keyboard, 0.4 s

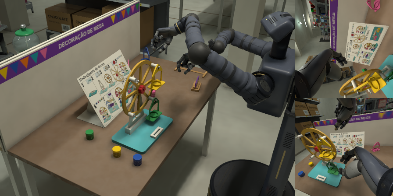R 189 767 1458, -48 68 -56, -84 -16 52, 20, tips 15 29 124, 24 64 126, 6 64 125, -10 40 66, -21 39 59. L 55 655 1482, -49 71 -51, 76 5 -65, 20, tips 15 -29 124, 23 -64 125, 6 -65 125, -10 -40 66, -21 -39 60. Base. Camera 1049, 0 54 84, 100 0 0

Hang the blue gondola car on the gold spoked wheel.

R> r1 w1 L> w2 x1 B 89 -9 -12.1
